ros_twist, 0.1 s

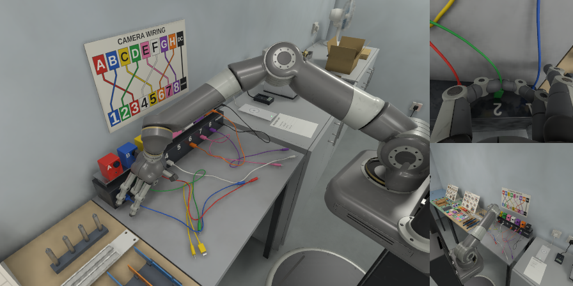R 626 490 882, 23 17 -96, -33 94 9, 0, tips 0 -12 156, 30 95 176, 0 9 159, -30 96 176. Base. Camera 2 725 1558, 59 -54 -60, -67 -75 1

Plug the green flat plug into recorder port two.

twist: {linear: {x: 0.007, y: -0.005, z: 0.001}, angular: {x: 0.00, y: 0.00, z: 0.00}}
gripper: {position: 0.000}
thumb: {thumb_x: 0.000, thumb_y: 0.000, thumb_z: 0.000}
index: {index_x: 0.000, index_y: 0.000, index_z: 0.000}
middle: {middle_x: 0.000, middle_y: 0.000, middle_z: 0.000}
ring: {ring_x: 0.000, ring_y: 0.000, ring_z: 0.000}
cmd_vel: {linear: {x: 0.000, y: 0.000}, angular: {z: 0.00}}
